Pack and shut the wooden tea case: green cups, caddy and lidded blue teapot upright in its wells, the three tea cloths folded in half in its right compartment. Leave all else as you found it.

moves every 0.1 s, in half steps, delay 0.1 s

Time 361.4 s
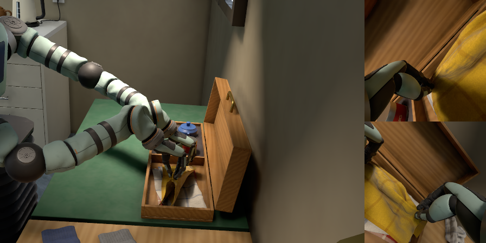C523 R506649496512599500599488501000t513528606i518541605m503541607e419621450 L515665542514599501401514499000t510462602i519459605m502457606e427610586

R492488501500500498500 L494482501t500528501i501474501m500479501
R490484502 L494478501t501522500i500478501m501486499
R488484502500500498500 L496476503t501512500i499488498m501489498
R488484502499500496500 L496476501t501504500i498493498m501494499
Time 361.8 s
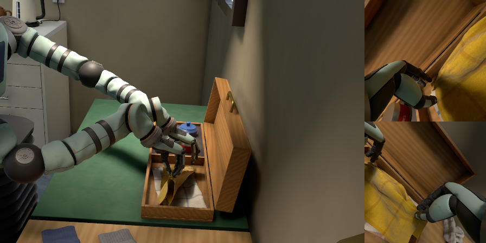C523 R504647496513599500599487501000t513528606i518541605m503541607e418621449 L515661542514599501401514499039t510488604i520436608m502437607e428609588

R488484502 L494476501498502500500m501496499
R490484502 L494478501t501500500
R492486501500500498500 L496482501
R492490501 L496486501t501499501i499500500
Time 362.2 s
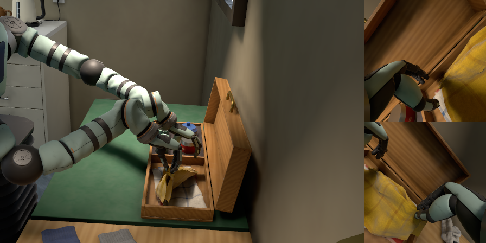C523 R503644496515599500599485501000t513528606i518541605m503541607e418621448 L514657542514599500401514499046t511490604i519432606m503432605e428608590

R494494499 L496490501t501499501
hold
Lt501499500
R498496502
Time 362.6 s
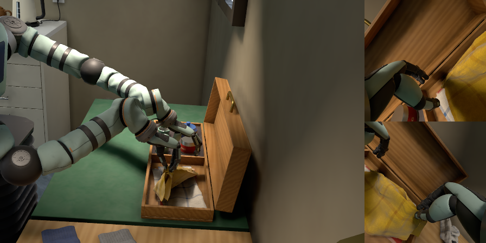C523 R502644496516599500599484501000t513528606i518541605m503541607e417621447 L514656541514599500401514499045t512489605i518432606m503432605e428608590

hold
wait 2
L498496500498500498500
L499498496496500499500
L501500492490500500500
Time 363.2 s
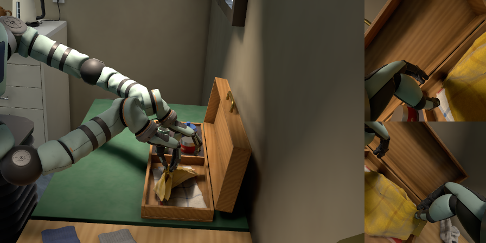C523 R502644496516599500599484501000t513528606i518541605m503541607e417621448 L515656541514599498401514499044t512489604i518432606m503432605e428608590

L502502489486502500500
L504506487482502499500
L504508485480502499500
L504514487482502499500
